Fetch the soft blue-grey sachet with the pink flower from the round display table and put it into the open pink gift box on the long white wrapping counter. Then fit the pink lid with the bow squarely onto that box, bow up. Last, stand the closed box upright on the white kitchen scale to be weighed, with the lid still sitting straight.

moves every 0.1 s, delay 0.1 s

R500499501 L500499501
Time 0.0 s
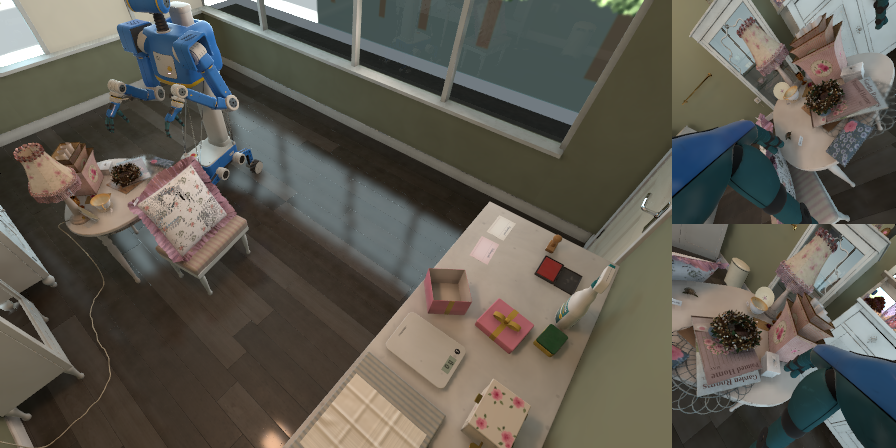C549 R177804715500600500455500411096t515488623i521606624m504606625e201801805 L270798695500600500545500589096t515512623i521394624m504394625e335794761

Lm500502500
Li498500500m500519499
Li496500500m500544485
Li495500500m501555462
Lm502540457
Li498500500m502517469
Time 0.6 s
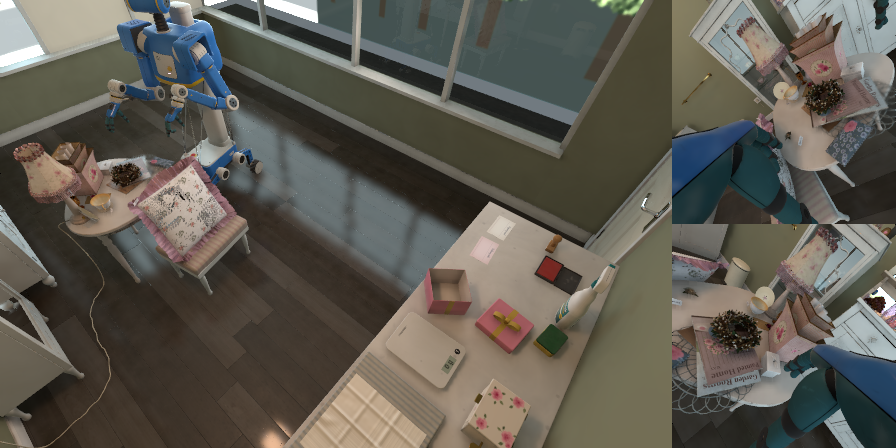C549 R177804715500600500455500411096t515488623i521606624m504606625e201801805 L270798695500600500545500589076t515512623i517395624m505448599e335794761

Lm501504487
Lm500501493
Rt500501500i500499500m500499500 Lt500499500i500501500
R504501499t500505501i500495501m500495500e496500501 L500493499500502500500t500488501i500511501m500500497
R512504494500499500500e491500501 L501486495500506500500t500486501i500512501
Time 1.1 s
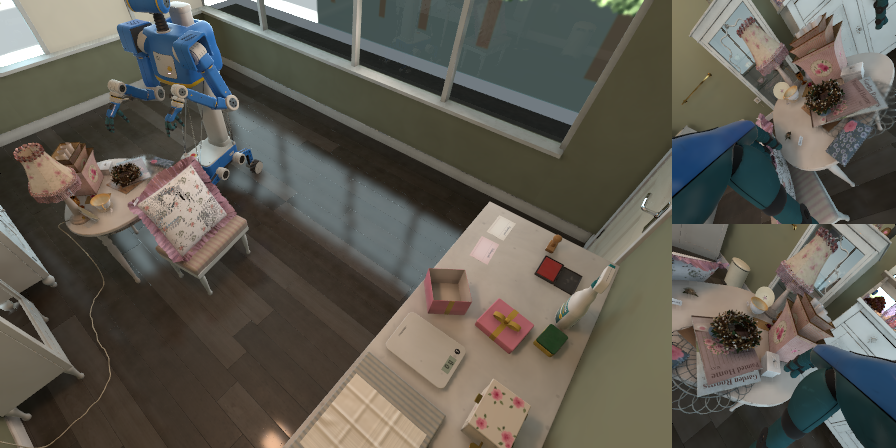C549 R178805715500600500455500411096t515490624i521603625m504605625e201801805 L270798695500600500546500589066t515509624i516399625m506456575e335794760

R523509488500498500500t500504501m501500500e483500500 L502476489500511500500t500486501i500515501
R534513482499497500500t500501500m500498500e477499497 L502467483500517500500t500487500i500514500
R543518477499496500500e471496491 L503456477500522500500t500487500i500513500
R549521474500496499500e469492482 L504448473500527500500t500487500i500512500e516464438
R552523473500496499500e470488473 L504442471500529500500t500489500i500510500e526447436
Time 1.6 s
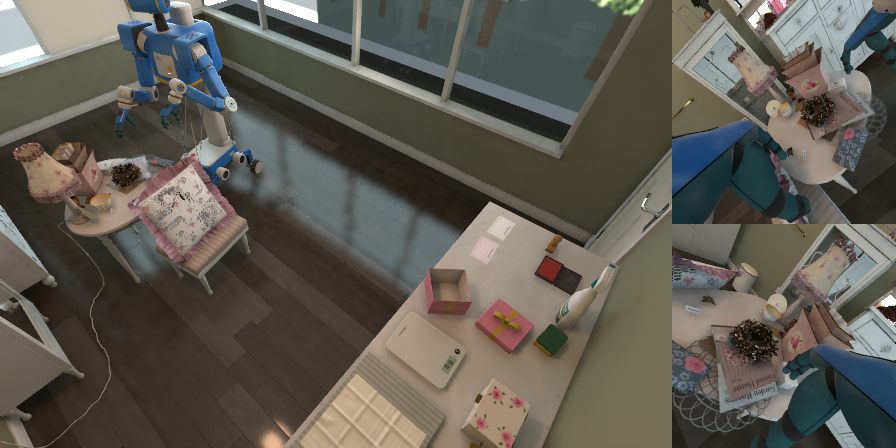C549 R196813705499600500460500408093t515493624i521601625m504601625e189799801 L271780685500600500572500570033t515487624i516421625m506456574e338785738

R553522472500496499500e474484466 L505440470500530500500t500492500i500505500e525439440
R553522473499496499500e480481460 L505439470500530501500t500498500i500503500e513441447
R552522473499495499500e489479456 L505439470500530501500t500498500i499502500e507439453
R548521475499496499500e507483462 L504440471500530500500t500495499i500508499m500500499e500439458
R544518477500496499500e522488470 L503441472500530500500t500499500i500501500m500500499e499433464
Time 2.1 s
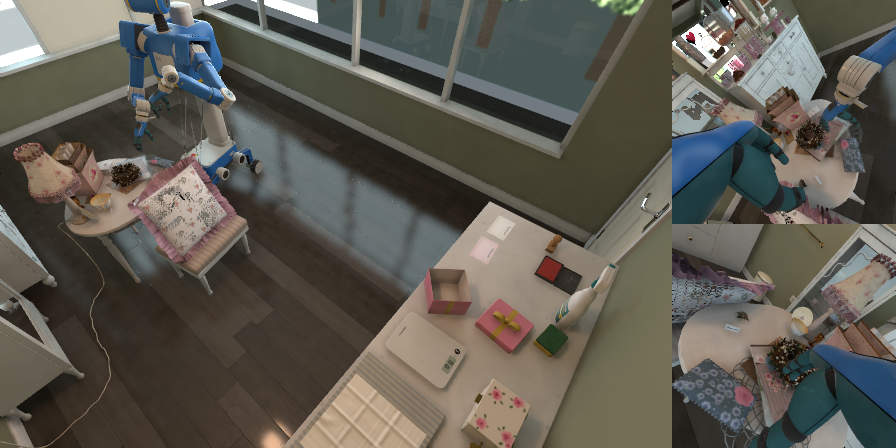C549 R222825691499600500466500406093t515493624i521601625m504601625e182790782 L274750668501600500597499523021t515479624i515429625m506456574e345754711

R536513482 L503447475500526500500i500499500m500500501e494440471
R526508487499498499500 L504454479500522501500m500500501e490449477
R515504493 L502465484500517501500e490460484
L501475489499512500500e493469490
L500485495499507500500e496482495
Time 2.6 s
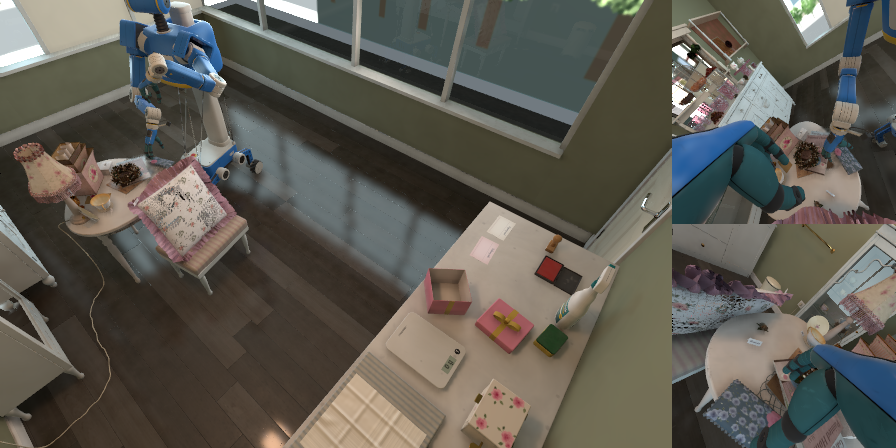C549 R234830685500600500469500405093t515493624i521601625m504601625e191788776 L276729658500600500599500487022t515479625i515428625m506456575e341729701

L500493499e498493498
R500498502500499500500 L500497501e500499500
Le500500500
hold
hold
hold
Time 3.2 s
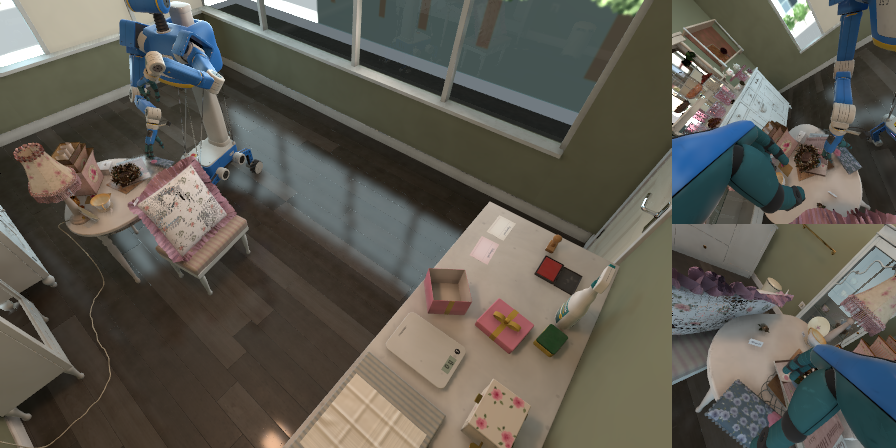C549 R234830685500600500470500405093t515493624i521601625m504601625e190788776 L276728657500600500599500485022t515479625i515428625m506456575e341727700

hold
hold
R499498501 L499498503
R499497501
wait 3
R500506502
R501514504
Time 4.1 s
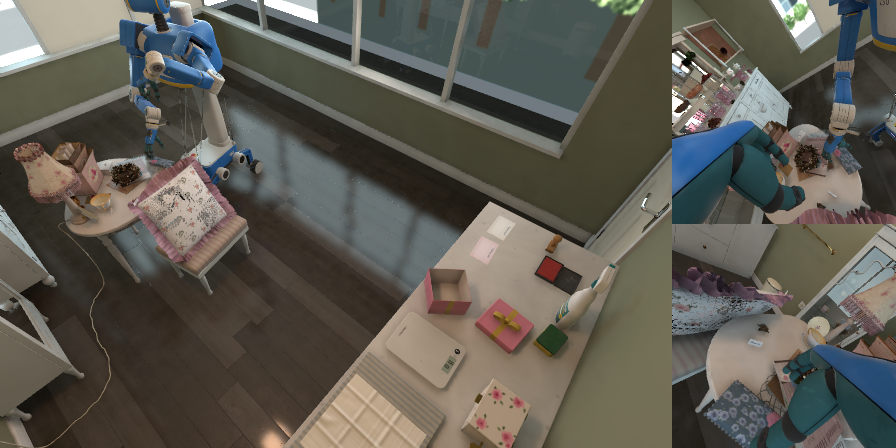C549 R234830685500600500470500405093t515493624i521601625m504601625e190788776 L276728657500600500599500485022t515479625i515428625m506456575e341727700

R502524505
R502528505
R501528505
R500523504
R500518502
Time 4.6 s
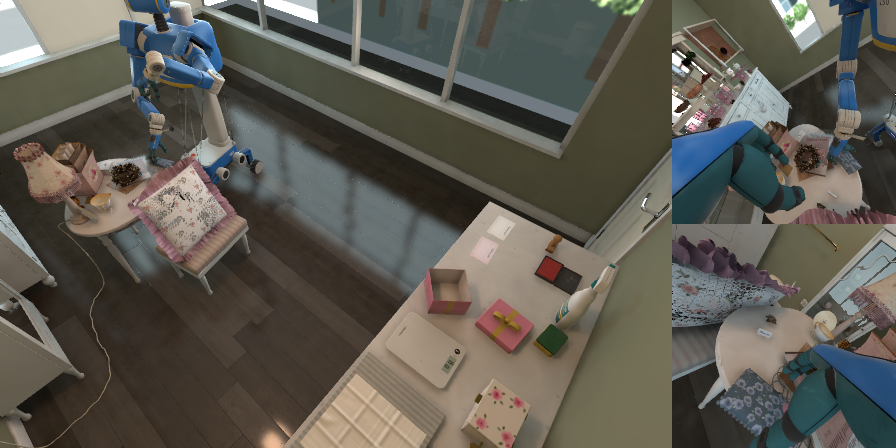C549 R234843687500600500470500405093t515493624i521601625m504601625e193790779 L276728657500600500599500485022t515479625i515428625m506456575e341727700

R500517501e499498496
R501515501e496496493
R499512501e496496494
R499506501e498498497
R499501501e500499498
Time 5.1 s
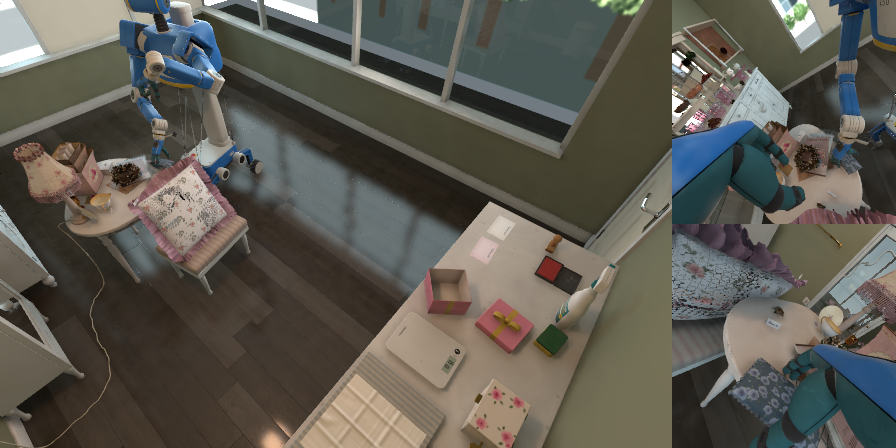C549 R234851687500600500470500405093t515493624i521601625m504601625e192789777 L276728657500600500599500485022t515479625i515428625m506456575e341727700

Re500499499
Rt500508500i500494500m500494500
Rt500514500i500488500m500488500
Rt500513500i500488500m500488500
Rt500513500i500489500m500488500
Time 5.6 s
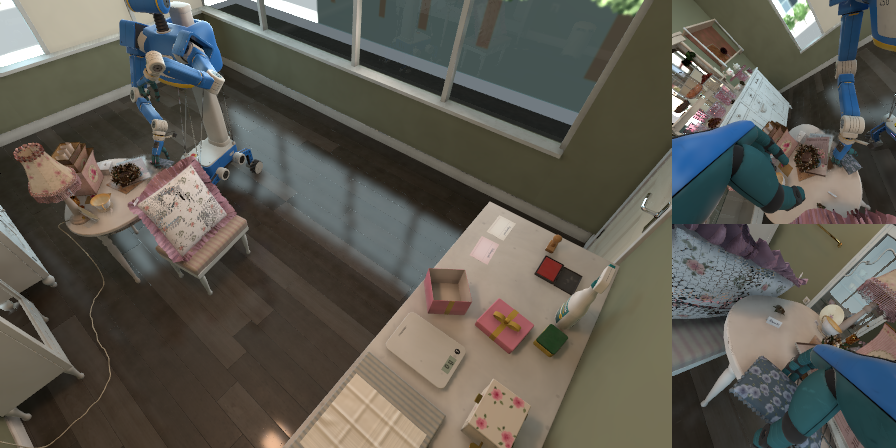C549 R234851687500600500470500405070t515505624i521590625m504590625e191789777 L276728657500600500599500485022t515479625i515428625m506456575e341727700

Rt500513500i500488500m500488500
Rt500513500i500488500m500488500
Rt500511500i500488500m500488500
Rt500501500i500499500m500499500
Rt500506499i500497499m500498499
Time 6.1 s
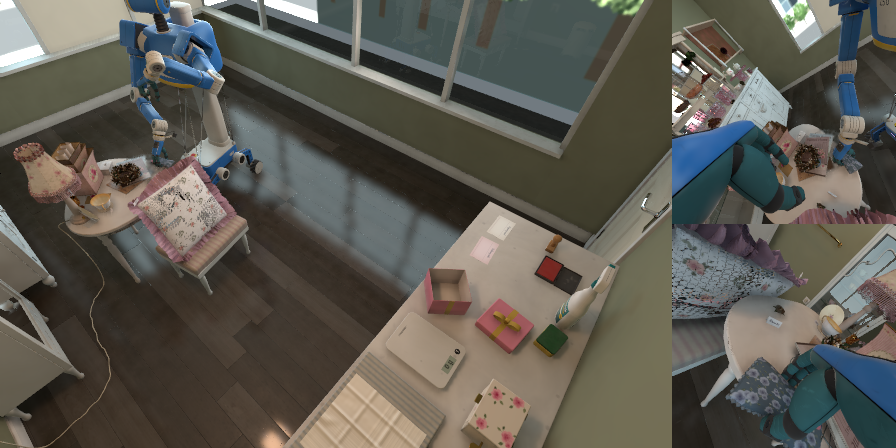C549 R234851687500600500470500405049t515514625i521577626m504577626e191789777 L276728657500600500599500485022t515479625i515428625m506456575e341727700

Rt500512499i500494499m500497499
Rt500514498m500495499
hold
Rt500511498i500494499m500495499
Ri500494499m500495499
Ri500494499m500495499
Rm500495499
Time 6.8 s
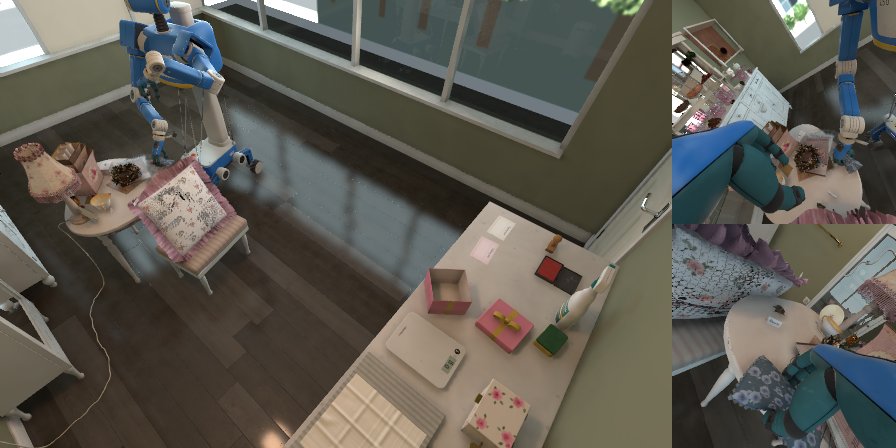C549 R234851687500600500470500405039t515521624i521573625m504575625e191789777 L276728657500600500599500485022t515479625i515428625m506456575e341727700

R500494501t500509499i500495499
R500485501
R500472501i500495500m500496500
R499459501i500495500m500495500
R499448501t501509498i500494499m500495499
R500441501i500494499m500495499e491491490
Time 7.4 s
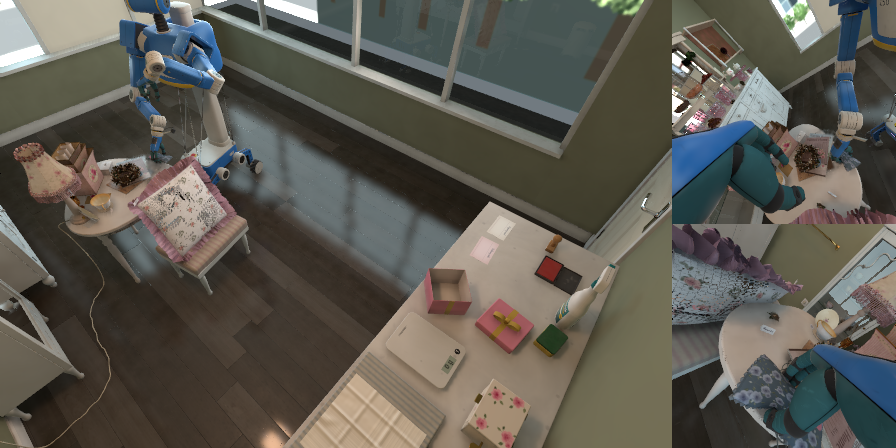C549 R234839687500600500470500405036t515522624i521572625m504574626e188788777 L276728657500600500599500485022t515479625i515428625m506456575e341727700

R500437501t500510499m500495499e492489486
R500436501500500500500t500509499e495487483
R500436502i500495499e498486482
R500435502t500510498i500494499m500495499e495480477
R499435502e484467468
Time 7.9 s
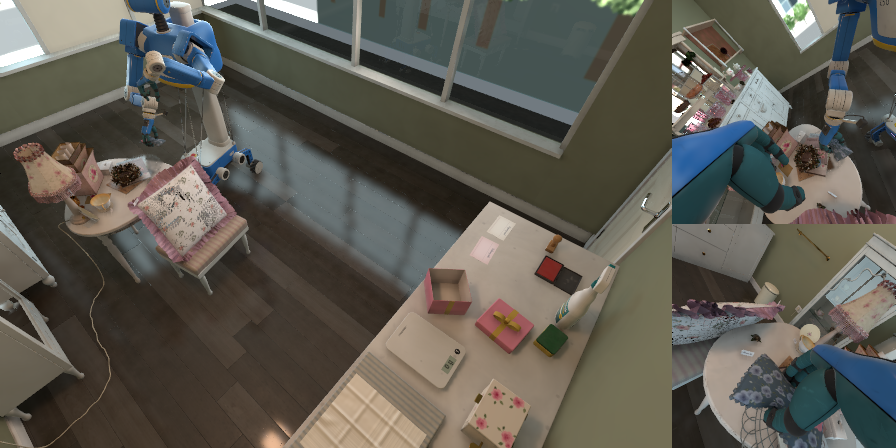C549 R234807687500600500470500405033t516523624i521570625m504572625e185781768 L276728657500600500599500485022t515479625i515428625m506456575e341727700

R496437502t500509498e473454463
R492438504500503500500i500496499e469446463
R489438506499507499500t500507499i500497500e470442467
R485439509499513497500t500506499m500497499e474440473
R482439511498519496500t500505499i500498500e478439478 L500497502
